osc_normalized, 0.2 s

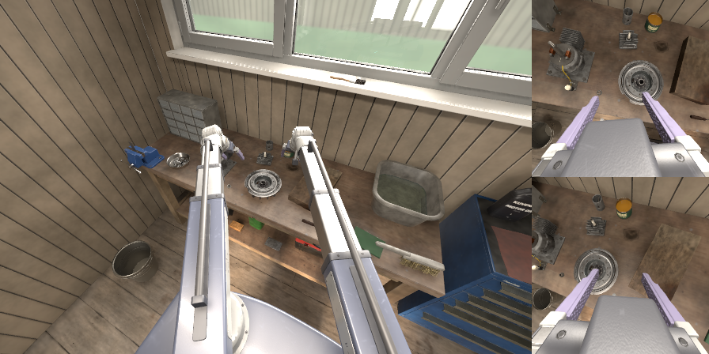R 778 268 295, 41 25 -88, 25 -95 -16, 80. L 647 521 294, 48 2 -88, 27 -96 12, 80. Camera 33 38 966, 61 31 -73, 45 -89 0

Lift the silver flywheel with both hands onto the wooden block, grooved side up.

[0.038, 0.249, 0.046, 0.041, -0.086, 0.043, -1.00, 0.281, -0.058, 0.053, -0.010, -0.097, 0.056, -1.00]
